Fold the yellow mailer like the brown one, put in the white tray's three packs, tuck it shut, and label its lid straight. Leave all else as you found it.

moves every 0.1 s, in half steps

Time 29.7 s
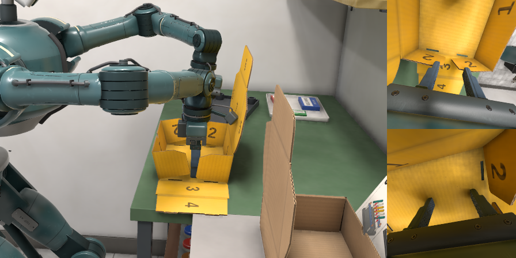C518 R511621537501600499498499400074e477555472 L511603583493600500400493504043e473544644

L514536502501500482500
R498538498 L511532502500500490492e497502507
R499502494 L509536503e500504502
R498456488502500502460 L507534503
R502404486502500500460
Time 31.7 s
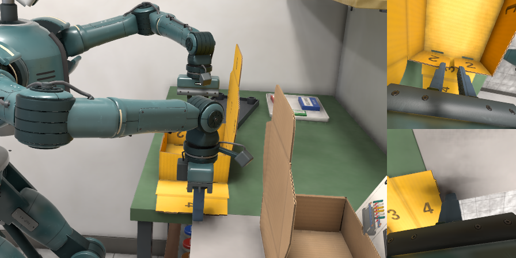C518 R512621476500600500498500400000e451557434 L512604583501600499400501504025e472543646

hold
R505506515500500500500
R505504528
R504502526
R502498512
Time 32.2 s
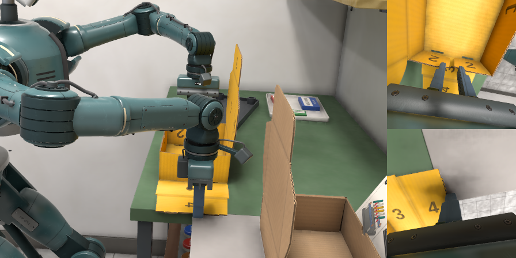C518 R512621479500600499498499400000e453557435 L512604583501600499400501504025e472543646

R503490506
R503480508
R502466514
R504454522
R505446540
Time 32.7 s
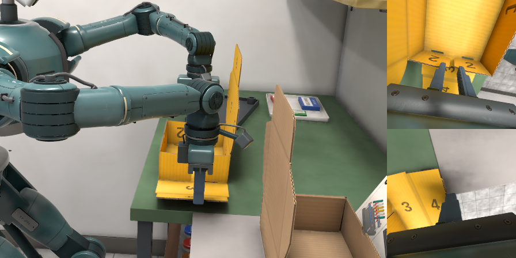C518 R512614481500600499498499400000e453554436 L512604583501600499400501504025e472543646

R504450546e515470520
R503486504
R503528455
R502560453
R503570481
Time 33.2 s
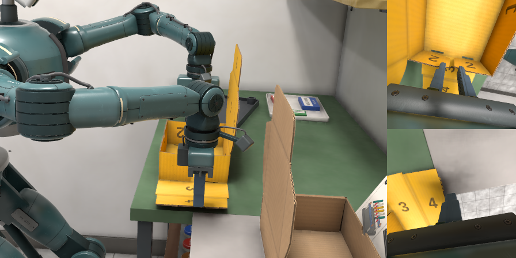C518 R512617478500600500498500400000e452554435 L512604583501600499400501504025e472543646

R505550507
R503518520
R503486520
R503464518
R503452530
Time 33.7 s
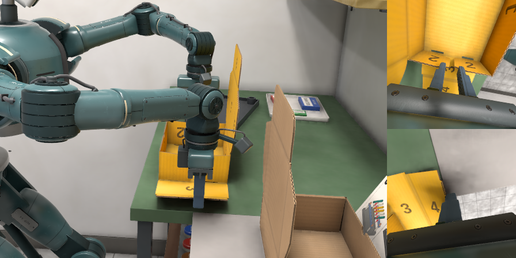C518 R512615482500600499498499400000e453555436 L512604583501600499400501504025e472543646

R503448542
R503460552
R503478556500500502513
R502502550
R503516540502500500527e517496519
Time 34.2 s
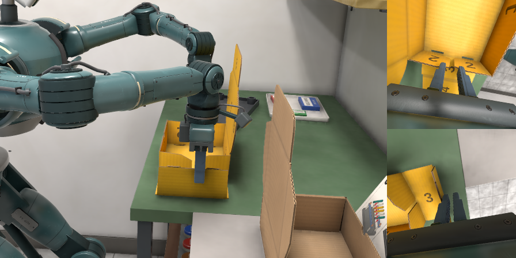C518 R512609494500600499498499400013e459551442 L512604583501600499400501504025e472543646

R503494532
R503466528500498502524
R499458533504498501500
R494464537508500501521
R491476546514500502500
